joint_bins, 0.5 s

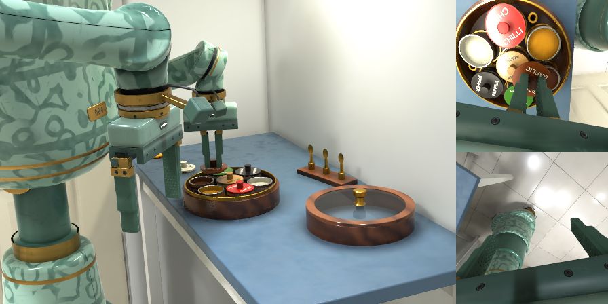R joints 80 59 -97 114 -130 93 -151, 387 -277 223, 0 0 -100, 0 -100 0, 110. L joints -19 10 3 128 63 -138 -11, 234 284 94, 0 0 -100, -93 -38 0, 13. Torso joints 518. Base. Camera 800 -1038 550, -36 89 -29, 93 36 -5

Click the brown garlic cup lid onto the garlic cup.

128 128 128 128 128 128 128 255 107 137 123 126 104 171 108 1 128 128 128 128
